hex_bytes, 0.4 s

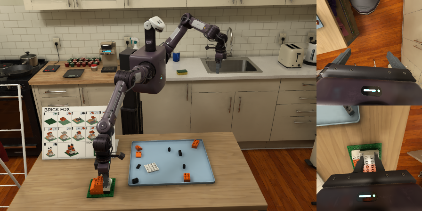R -266 928 1067, 0 100 0, 5 0 -100, 30. L 401 639 1836, 0 100 0, 30 0 95, 110. Base. Camera 993, -1 44 90, 100 2 0

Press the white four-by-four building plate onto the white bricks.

80A7F07E9800800800A2080280F800800800800000800800800
